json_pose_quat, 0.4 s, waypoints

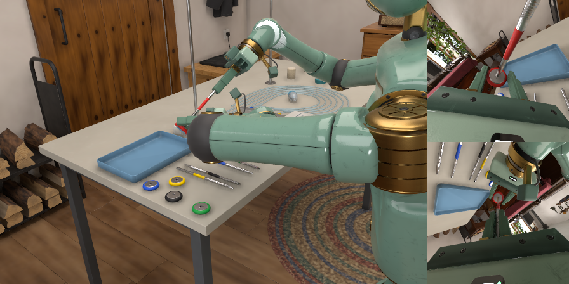R 594 -118 225, 38 71 -59, -64 66 39, 7. L 644 -21 146, 98 20 -7, 8 -66 -74, 44. Camera 108 762 536, 45 -78 -42, -88 -48 -5
{"right": {"position": [0.594, -0.118, 0.225], "rotation": [0.321, -0.255, 0.853, 0.322], "gripper": 0.007}, "left": {"position": [0.644, -0.021, 0.146], "rotation": [0.339, -0.695, 0.229, -0.591], "gripper": 0.044}}

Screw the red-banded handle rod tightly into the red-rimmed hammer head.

{"right": {"position": [0.594, -0.117, 0.224], "rotation": [0.150, 0.140, 0.879, 0.431], "gripper": 0.000}, "left": {"rotation": [0.340, -0.694, 0.230, -0.591], "gripper": 0.034}}
